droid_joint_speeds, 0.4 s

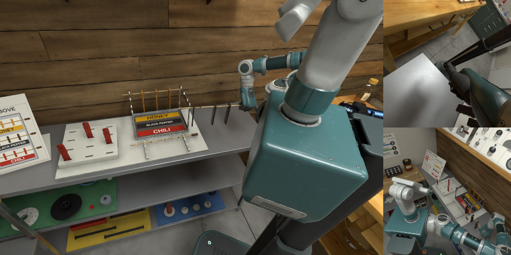R joints 74 119 -98 112 105 -84 -151, 163 -500 151, 23 -11 -97, -71 66 -24, 0, tips 54 100 78, 23 47 56, 5 45 53, -12 42 47, -29 43 47. Torso joints 758. Base. Camera 146 370 760, 23 -71 -67, -93 -37 7

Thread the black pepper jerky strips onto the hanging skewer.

[-0.02, 0.05, -0.01, -0.10, -0.01, 0.00, -0.16, 1.00, 0.000, 0.000, 0.000, 0.000, 0.000, 0.000, 0.000, 0.000, 0.000, 0.000, 0.000, 0.000, 0.000, 0.000, 0.000, 0.000, 0.000, 0.000, 0.000]
